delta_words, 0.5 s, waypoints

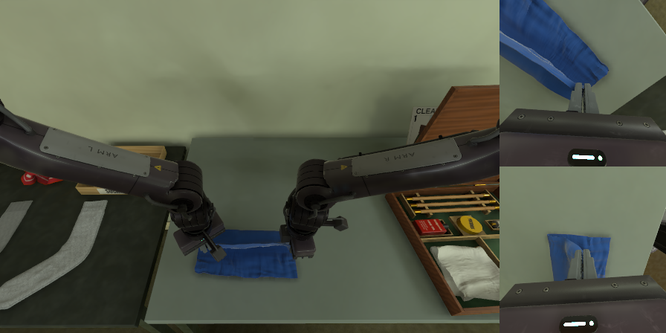R 118 615 288, 0 100 7, 8 7 -99, 2. L -119 613 289, 0 100 9, -83 5 -56, 3. Base. Head 0 46. Camera 690, 0 72 69, 100 0 0

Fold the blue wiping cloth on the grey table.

R left 1 down 16 near 13 tipaway 2 cw 1 close 2 L left 6 down 16 near 10 tipaway 1 ccw 1 open 2 B500500500 E499500
